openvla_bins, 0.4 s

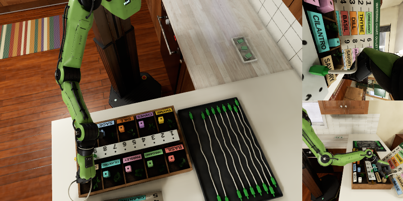R -297 329 825, -58 66 47, 52 75 -41, 1, tips 11 34 124, 16 57 126, 7 45 63, -10 43 56. Base. Camera 1934, -2 -43 -90

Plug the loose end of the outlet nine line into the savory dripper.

129 130 126 132 136 134 0 128 127 128 128 128 128 128 128 128 128 128 128 128 128 128
